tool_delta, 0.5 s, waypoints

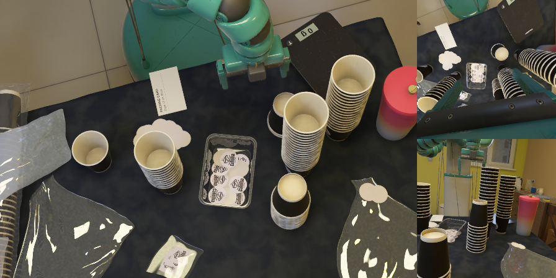R -10 1288 590, 0 100 0, 98 0 18, 110. Camera 1596, -7 94 33, 100 8 0

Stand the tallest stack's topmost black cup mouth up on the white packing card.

R500500508
